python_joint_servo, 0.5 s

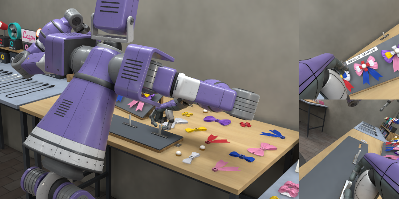R joints 95 61 -85 131 100 -52 -29, 303 -75 44, -22 8 -97, -1 100 8, 12, tips 18 28 107, 17 66 108, 7 44 74, -10 40 66. L joints 27 72 43 129 80 -99 26, 388 381 249, 0 0 -100, -100 0 0, 96, tips 15 12 123, 21 -106 124, 4 -106 125, -13 -107 122. Torso joints 368. Base. Camera -953 -992 690, 75 58 -32, 62 -79 3
right.servo_j([1.667, 1.069, -1.480, 2.278, 1.753, -0.905, -0.509])
right.gripper.move(0.012)
right.move_thumb(0.018, 0.028, 0.107)
right.move_index(0.017, 0.066, 0.108)
right.move_middle(0.007, 0.044, 0.074)
right.move_ring(-0.010, 0.040, 0.066)
left.servo_j([0.466, 1.254, 0.755, 2.254, 1.393, -1.729, 0.455])
left.gripper.move(0.096)
left.move_thumb(0.015, 0.012, 0.123)
left.move_index(0.021, -0.106, 0.124)
left.move_middle(0.004, -0.106, 0.125)
left.move_ring(-0.013, -0.107, 0.122)
torso.move(0.368)
base.move(0.000, 0.000, 0.000)

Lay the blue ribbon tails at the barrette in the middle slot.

right.servo_j([1.712, 1.169, -1.450, 2.259, 1.829, -0.900, -0.515])
right.move_thumb(0.017, 0.027, 0.107)
left.servo_j([0.465, 1.253, 0.754, 2.255, 1.392, -1.728, 0.455])
